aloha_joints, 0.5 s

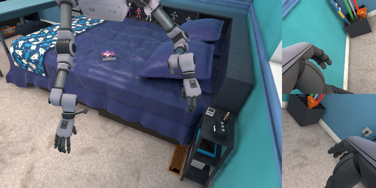R joints 35 -8 31 164 30 -166, 620 -61 -25, 0 0 -100, 100 0 0, 96, tips 15 -12 123, 26 105 124, 5 106 125, -16 106 122, -40 102 103. L joints -9 49 108 24 -62 34, 457 522 192, 0 8 -100, -96 -28 -2, 67, tips 15 -5 124, 24 -88 126, 5 -88 125, -11 -40 67, -27 -37 60. Torso joints 370. Base. Camera 1173 309 810, -77 -3 -63, -10 99 7
[-0.157, 0.861, 1.878, 0.426, -1.080, 0.589, 0.70, 0.015, -0.005, 0.124, 0.024, -0.088, 0.126, 0.005, -0.088, 0.125, -0.011, -0.040, 0.067, -0.027, -0.037, 0.060, 0.605, -0.139, 0.548, 2.861, 0.524, -2.903, 1.00, 0.015, -0.012, 0.123, 0.026, 0.105, 0.124, 0.005, 0.106, 0.125, -0.016, 0.106, 0.122, -0.040, 0.102, 0.103, 0.370, 0.000, 0.000, 0.000]

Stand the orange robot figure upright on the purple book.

[-0.188, 0.961, 1.619, 0.365, -0.955, 0.763, 0.35, 0.016, -0.022, 0.123, 0.023, -0.073, 0.125, 0.005, -0.073, 0.124, -0.011, -0.040, 0.065, -0.027, -0.037, 0.059, 0.606, -0.139, 0.546, 2.860, 0.523, -2.902, 1.00, 0.015, -0.012, 0.123, 0.026, 0.105, 0.124, 0.005, 0.106, 0.125, -0.016, 0.106, 0.122, -0.040, 0.102, 0.103, 0.370, 0.000, 0.000, 0.000]
